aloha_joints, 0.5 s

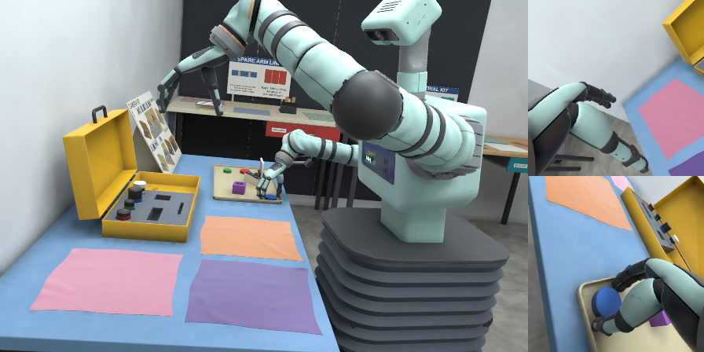R joints -32 40 32 129 97 -80 -12, 257 -418 19, 0 0 -100, 87 49 0, 52, tips 12 6 105, 18 71 106, 3 72 106. L joints 100 60 -52 99 113 -117 98, 548 153 372, 0 0 -100, -100 0 0, 81, tips 13 10 103, 18 -89 104, 3 -90 105. Torso joints 223. Base. Camera 566 955 488, -19 -94 -28, -98 17 11
[1.743, 1.043, -0.907, 1.730, 1.972, -2.049, 1.707, 1.00, 0.013, 0.010, 0.103, 0.018, -0.089, 0.104, 0.003, -0.090, 0.105, -0.564, 0.704, 0.561, 2.248, 1.695, -1.394, -0.206, 0.65, 0.012, 0.006, 0.105, 0.018, 0.071, 0.106, 0.003, 0.072, 0.106, 0.223, 0.000, 0.000, 0.000]

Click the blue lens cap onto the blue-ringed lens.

[1.743, 1.043, -0.907, 1.730, 1.972, -2.049, 1.707, 1.00, 0.013, 0.010, 0.103, 0.018, -0.089, 0.104, 0.003, -0.090, 0.105, -0.563, 0.701, 0.559, 2.243, 1.693, -1.393, -0.212, 0.53, 0.012, 0.011, 0.105, 0.018, 0.067, 0.106, 0.003, 0.067, 0.106, 0.223, 0.000, 0.000, 0.000]
